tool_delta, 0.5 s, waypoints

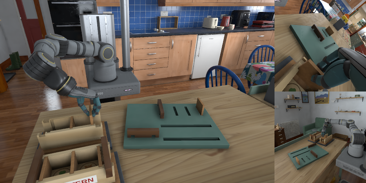R -163 327 488, 5 100 1, 95 -5 30, 3, tips 13 30 104, 18 46 105, 3 46 106. Base. Camera 444, 0 45 89, 100 0 0

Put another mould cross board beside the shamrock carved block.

R500498538500501501497t501512496i500492497m501496498 B500500500
